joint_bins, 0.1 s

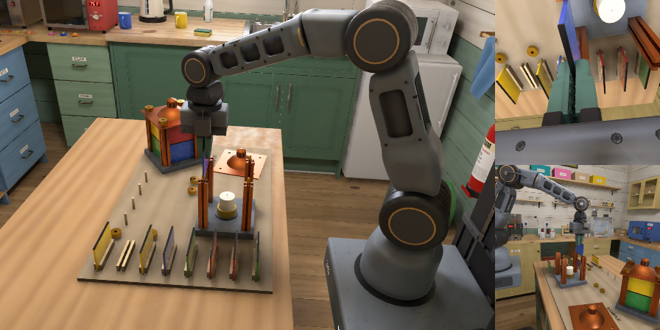R joints 24 17 98 1 66 65, 465 -181 210, 0 1 -100, -100 0 0, 3. Torso joints 512. Base. Camera 363 598 649, 1 -86 -52, -100 -4 5

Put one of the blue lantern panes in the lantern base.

128 129 130 128 125 128 1 128 128 128 128
